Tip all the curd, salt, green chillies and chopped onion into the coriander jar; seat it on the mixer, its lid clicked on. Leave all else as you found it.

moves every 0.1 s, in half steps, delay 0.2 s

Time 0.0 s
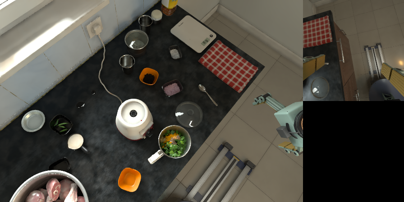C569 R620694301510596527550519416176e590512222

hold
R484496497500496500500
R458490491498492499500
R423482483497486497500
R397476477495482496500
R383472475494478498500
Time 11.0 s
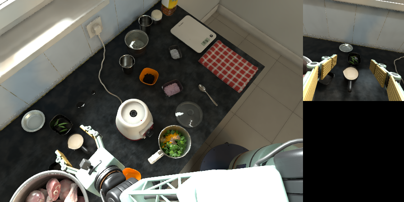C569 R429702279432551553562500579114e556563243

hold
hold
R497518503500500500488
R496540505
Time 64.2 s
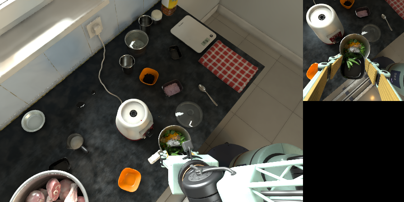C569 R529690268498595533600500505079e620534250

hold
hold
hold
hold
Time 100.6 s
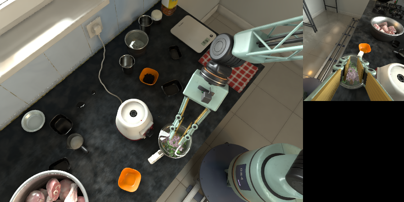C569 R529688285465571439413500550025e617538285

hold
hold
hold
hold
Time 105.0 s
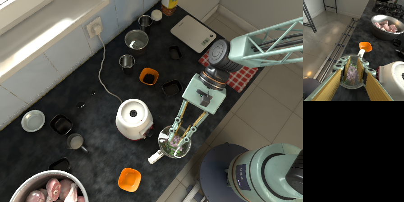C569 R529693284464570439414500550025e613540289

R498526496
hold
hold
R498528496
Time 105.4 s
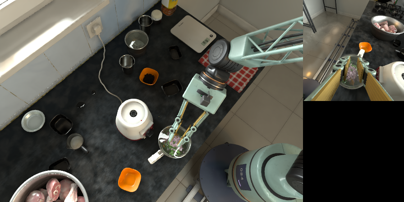C569 R529693284463569438414499550025e613540289

R497530495
hold
hold
hold
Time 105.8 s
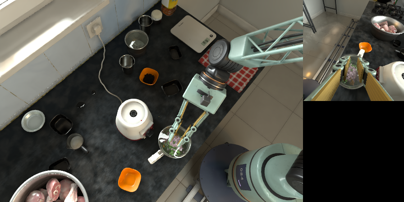C569 R529693284463569438414499550025e612540290

hold
hold
hold
hold
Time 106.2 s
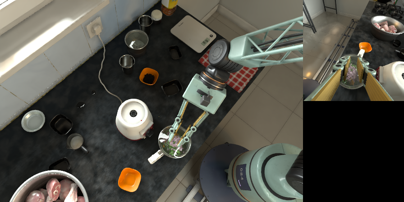C569 R529693284464569438414499550025e612540290

hold
hold
hold
hold
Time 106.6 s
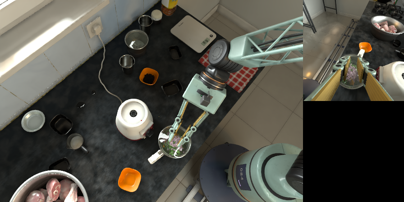C569 R529693284464569438414499550025e612540290

hold
hold
hold
hold
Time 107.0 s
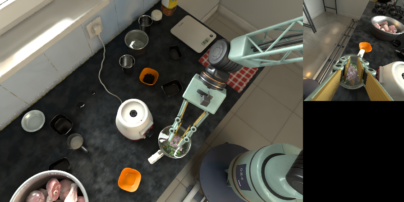C569 R529693284464569438413499550025e612540290

hold
hold
hold
hold
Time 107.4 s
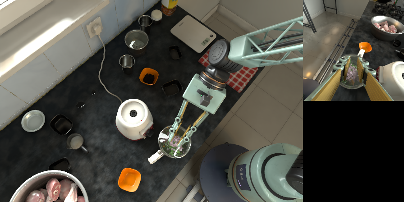C569 R529693284464569438413499550025e612540290

hold
hold
hold
hold
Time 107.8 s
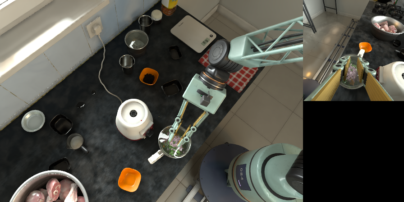C569 R529693284464569438413499550025e612540290

hold
hold
hold
hold
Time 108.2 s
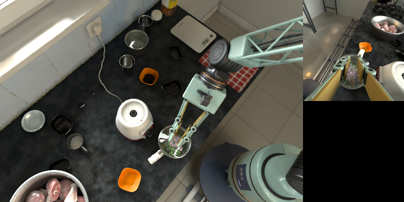C569 R529693284464569438413499550025e612540290

hold
hold
hold
R497530495
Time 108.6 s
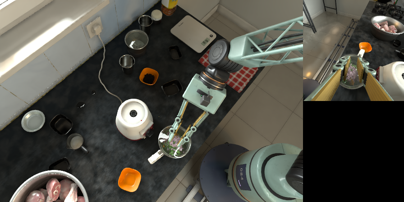C569 R529693284464569438413499550025e612540290

R497532495
R497534495
R497534495
hold
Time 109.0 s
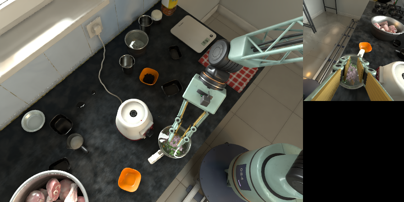C569 R529693284463569438414499550025e612540290

hold
hold
hold
hold
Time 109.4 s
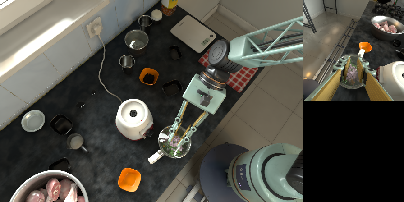C569 R529693284463569438414499550025e612540290

hold
hold
hold
hold
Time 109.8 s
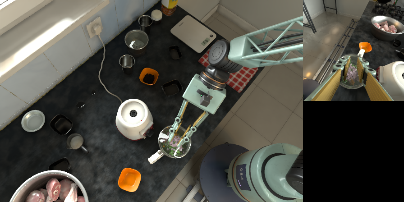C569 R529693284463569438413499550025e612540290

hold
hold
hold
hold
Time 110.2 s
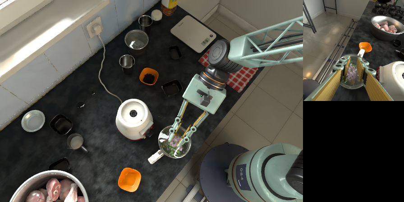C569 R529693284463569438413499550025e612540290

hold
hold
hold
hold
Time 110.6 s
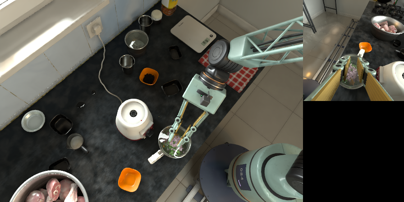C569 R529693284463569438413499550025e612540290

hold
hold
hold
hold
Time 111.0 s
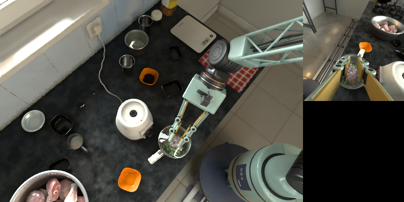C569 R529693284464569438413499550025e612540290

hold
hold
hold
hold
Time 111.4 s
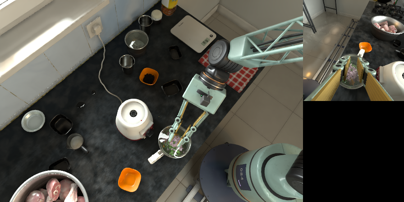C569 R529693284464569438413499550025e612540290

hold
hold
hold
hold
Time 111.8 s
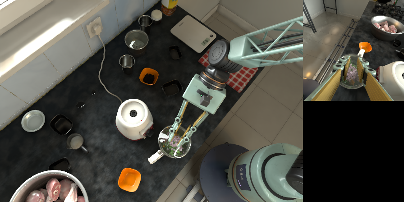C569 R529693284464569438413499550025e612540290

hold
R497524497
R497514497
R498508499
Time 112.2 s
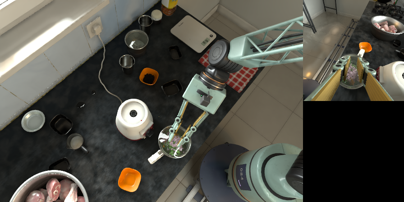C569 R529693284464569438413499550025e612540290

R498500499
R499496502
R499492502
hold
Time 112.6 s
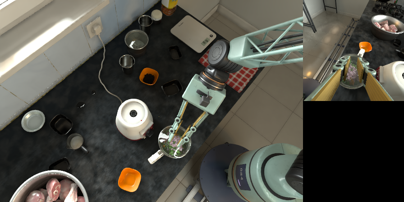C569 R529693284464570438413500550025e613540289

R500494500499500502500
hold
hold
hold
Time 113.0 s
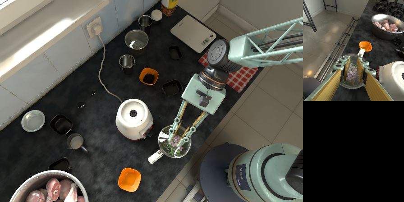C569 R528693284465571439413500550025e613540288

hold
hold
hold
R500494500
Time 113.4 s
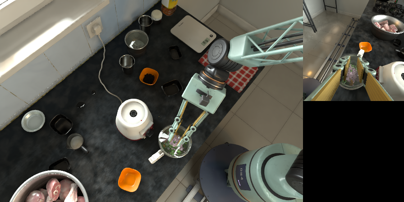C569 R529692284465571439413500550025e613540288

R500486500
R501482498
R500486500
R500492500
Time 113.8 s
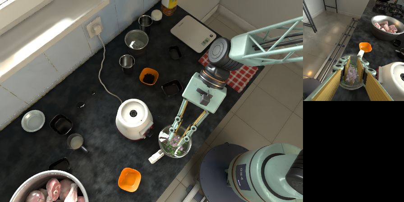C569 R529690284465571439413500550025e614539288

hold
hold
hold
R503508500
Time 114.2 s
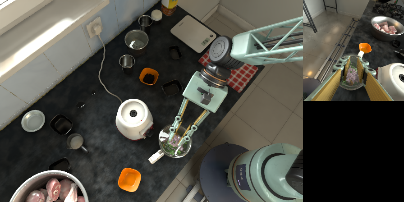C569 R529689284465571439413500550025e616539286

R503516500
R502520501
R500516500
R500512500
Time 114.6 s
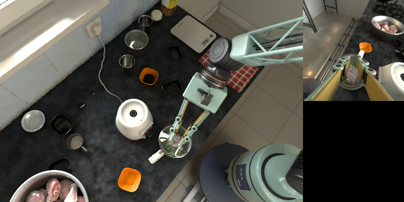C569 R529691284465570438413500550025e615539287

R500510500
R500512500
R498516499503500497500
R497520497504500495500
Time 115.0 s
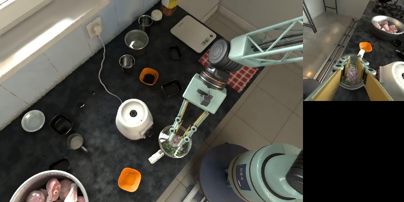C569 R529693284464570438413500550025e613540289

R497524497
R497526495504498495500
R497530495
hold
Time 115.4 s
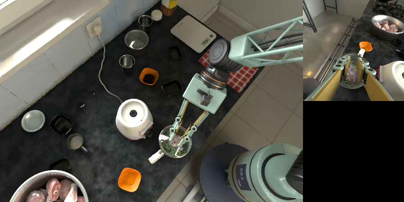C569 R529693285464570438413500550025e613540289

hold
hold
hold
hold
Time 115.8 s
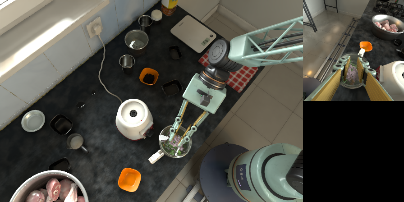C569 R529693285465571439413500550025e613540289

hold
hold
hold
hold
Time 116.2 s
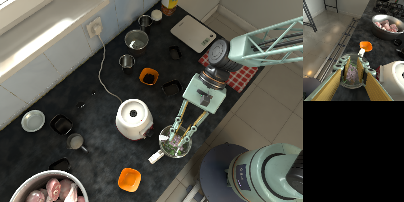C569 R529693285465571439413500550025e613540289

hold
hold
hold
hold
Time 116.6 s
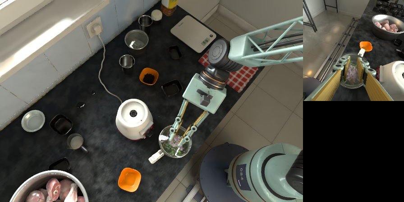C569 R529693285465571439413500549025e613540289

hold
hold
hold
hold
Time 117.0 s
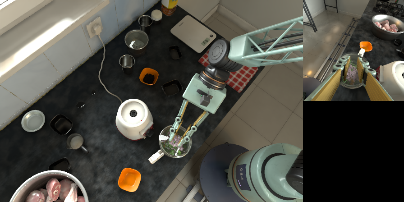C569 R529693285465571439413500549025e613540289

hold
hold
hold
hold
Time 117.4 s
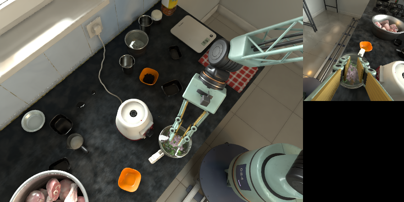C569 R529693285465571439413500549025e613540289

hold
hold
hold
hold
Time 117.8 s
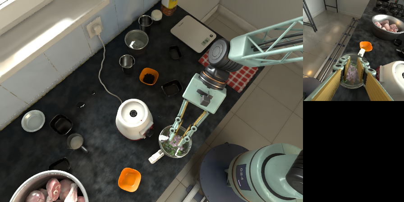C569 R529693285465571439413500549025e613540289

hold
hold
hold
hold
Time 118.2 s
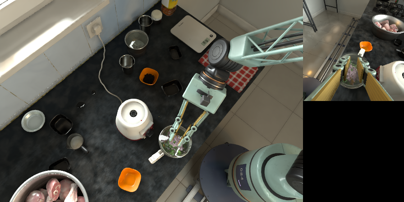C569 R529693285465571439413500549025e613540289

R497522495
R495516496501500498500
R495508496
R497502497500502500500
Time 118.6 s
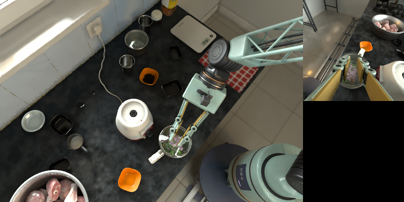C569 R529693285465571439413500549025e613540289

R497496497
R498492499497500500500
R500486500
R502484501
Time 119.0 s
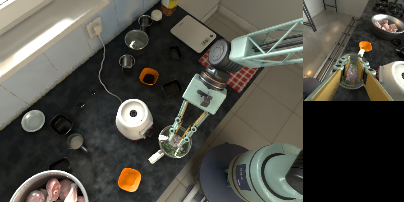C569 R529692284465571439413500550025e614539288

R502484501
R502488501
hold
hold
